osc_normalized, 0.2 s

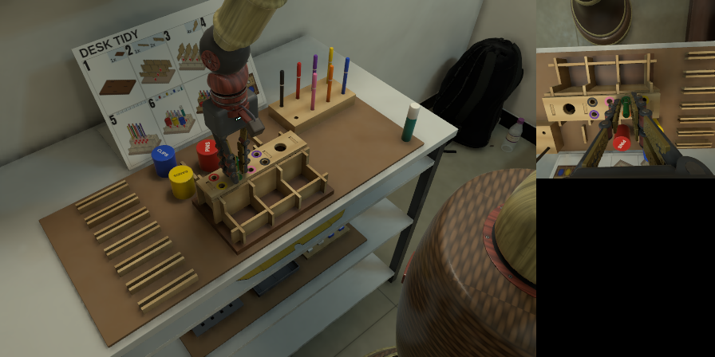R 584 -16 911, -1 -1 -100, 36 93 -1, 19. Base. Camera 182 521 1604, 35 -58 -74, -86 -51 -1

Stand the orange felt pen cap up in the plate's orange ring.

[0.002, 0.000, 0.141, 0.000, 0.000, 0.000, 0.71, 0.000, 0.000, 0.000]
